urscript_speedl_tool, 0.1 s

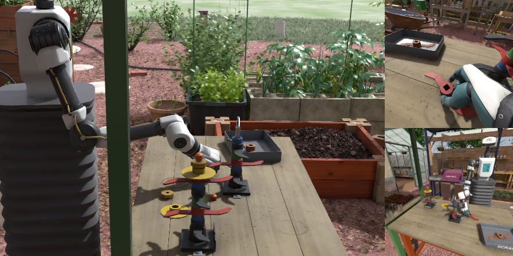R 66 772 1897, 0 86 50, 100 0 1, 21, tips 15 22 124, 15 72 125, 6 43 74, -10 40 66, -21 39 59. Base. Camera 788, 0 31 95, 100 -1 0

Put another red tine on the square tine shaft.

speedl(in_tool([0.000, 0.000, 0.000, 0.00, 0.00, 0.00]), a=5)
rq_move(245)
set_thumb([0.010, 0.082, -0.019])
set_index([0.020, -0.078, -0.020])
set_middle([-0.002, 0.001, -0.027])
set_ring([0.000, 0.004, -0.028])
set_little([-0.003, 0.012, -0.012])
set_base([0.000, 0.000, 0.00])
